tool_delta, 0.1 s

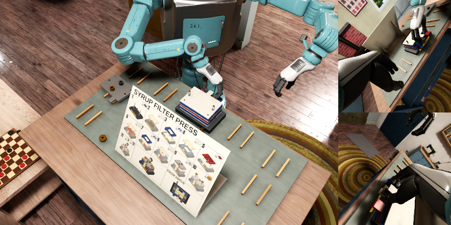R 148 908 807, -5 100 -5, 76 0 -65, 34, tips 16 22 125, 21 71 126, 4 72 126. L 400 802 719, 0 100 0, 87 0 50, 34, tips 15 -22 124, 21 -71 125, 4 -71 125. Base. Camera 1012, -3 79 61, 100 3 0

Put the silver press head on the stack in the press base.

R499500482500500500501t500500500i500499500m500500500 L500500500500500500501t500500500i500500500m500500500
